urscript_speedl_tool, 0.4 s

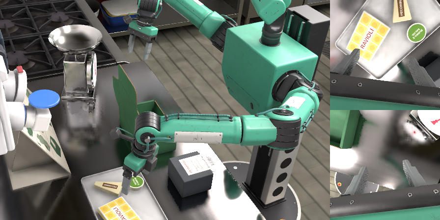R -62 905 1570, -17 97 -19, -79 -2 62, 70. L -37 983 951, -15 99 3, 53 6 85, 98. Base. Camera 1115, 3 60 80, 100 -5 0

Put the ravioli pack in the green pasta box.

speedl(in_tool([-0.001, 0.000, 0.002, 0.00, 0.00, 0.00]), a=5) # right
rq_move(93) # right
speedl(in_tool([-0.011, -0.114, 0.052, -0.16, -0.22, 0.65]), a=5) # left
rq_move(1) # left
set_base([0.000, 0.000, 0.000])
